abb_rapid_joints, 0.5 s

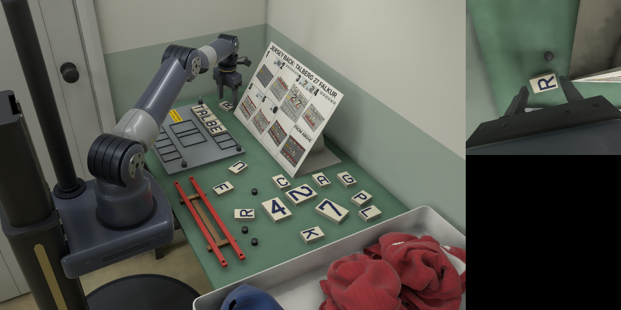R joints -40 78 20 0 82 23, 583 435 37, -1 0 -100, 29 -96 -1, 65. Torso joints 480. Base. Camera -82 -910 925, 36 70 -61, 89 -46 0
MoveAbsJ [-39.6,78.3,19.7,0.5,82.2,22.8], vmax, fine, tool0;
g_MoveTo 64.9;
Set_torso [480.0];
Set_base [0.0,0.0,0.0];

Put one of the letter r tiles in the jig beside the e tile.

MoveAbsJ [-39.5,79.1,21.0,0.7,79.7,22.6], vmax, fine, tool0;
g_MoveTo 47.9;
